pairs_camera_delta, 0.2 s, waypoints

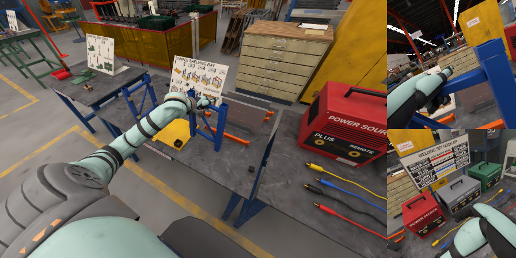R 482 59 105, -28 -17 95, 95 10 30, 81, tips 13 -10 103, 18 89 104, 3 90 105. L 68 -77 619, 51 47 72, -30 88 -37, 0, tips 53 -80 67, 18 -33 58, 4 -37 44. Base. Head 32 43. Camera 1404, -5 -67 -74

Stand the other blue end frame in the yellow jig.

R: position x=+0 y=+0 z=+0 rotation rx=+0.1 ry=+0.0 rz=+0.3 thumb thumb_x=+0 thumb_y=+0 thumb_z=+0 index index_x=+0 index_y=+0 index_z=+0 middle middle_x=+0 middle_y=+0 middle_z=+0 | L: position x=-12 y=-8 z=+3 rotation rx=-0.4 ry=-5.5 rz=-4.5 thumb thumb_x=+0 thumb_y=+0 thumb_z=+0 index index_x=+0 index_y=+0 index_z=-7 middle middle_x=+0 middle_y=-4 middle_z=+0 | base forward=+0 left=-1 turn_left=+0.0 | head pan=-0.6 tilt=-0.2
